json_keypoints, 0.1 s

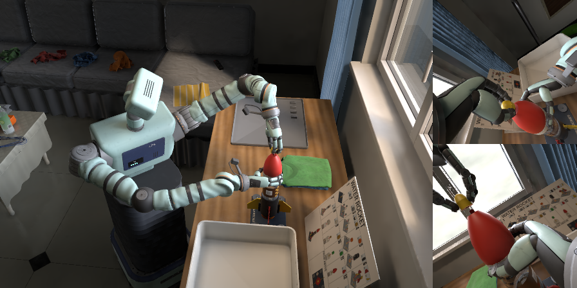R 536 354 260, -36 91 -21, 93 36 0, 63, tips 10 3 104, 17 78 105, 4 79 105. L 530 355 372, 5 0 -100, -98 20 -5, 14, tips 12 -26 104, 18 -52 105, 4 -54 105. Base. Camera 1295 -353 1242, -66 40 -63, 54 84 -2
{"right": {"points": [578.9, 244.7, 285.2, 497.4, 338.9, 260.1, 574.9, 369.2, 260.2], "thumb": [9.5, 3.0, 104.3], "index": [17.4, 78.4, 105.2], "middle": [4.3, 79.3, 105.2]}, "left": {"points": [523.8, 355.9, 491.6, 513.6, 358.8, 370.8, 546.7, 352.0, 372.6], "thumb": [12.2, -26.4, 103.8], "index": [17.6, -52.0, 104.8], "middle": [3.6, -53.6, 104.7]}, "base": [0.0, 0.0, 0.000]}

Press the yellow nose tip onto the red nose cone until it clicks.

{"right": {"points": [578.9, 244.7, 285.0, 504.5, 341.6, 259.8, 568.0, 366.5, 260.0], "thumb": [11.5, 29.0, 101.3], "index": [16.9, 60.2, 105.2], "middle": [3.4, 71.3, 105.1]}, "left": {"points": [526.9, 356.1, 488.7, 521.1, 356.3, 368.4, 540.8, 352.2, 369.2], "thumb": [13.9, -42.3, 98.8], "index": [17.0, -42.4, 101.6], "middle": [3.9, -46.7, 101.7]}}
